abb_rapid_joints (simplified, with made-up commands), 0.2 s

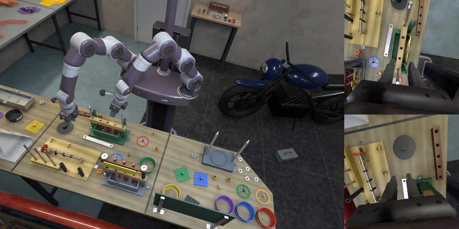R joints 28 38 14 101 -19 24 -102, 410 -409 145, -1 -14 -99, -100 -1 1, 27. L joints -48 30 6 106 26 27 115, 327 -172 239, 0 -30 -95, -100 1 0, 36. Torso joints 716. Base. Camera 976 208 1132, -64 -6 -77, -25 96 13
T_ROB_R: MoveAbsJ [28.0,38.2,14.2,101.1,-18.6,23.9,-101.9], v10, fine, tool0;
T_ROB_R: g_MoveTo 27.1;
T_ROB_L: MoveAbsJ [-47.7,30.2,5.8,106.1,26.1,27.2,114.9], v10, fine, tool0;
T_ROB_L: g_MoveTo 35.9;
Set_torso [715.7];
Set_base [0.0,0.0,0.0];

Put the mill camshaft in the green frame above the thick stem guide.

T_ROB_R: MoveAbsJ [24.5,46.2,12.1,90.7,-19.6,27.7,-97.9], v300, fine, tool0;
T_ROB_L: MoveAbsJ [-43.1,23.0,6.0,112.2,25.1,30.4,111.0], v300, fine, tool0;
Set_base [-0.2,-0.2,0.0];
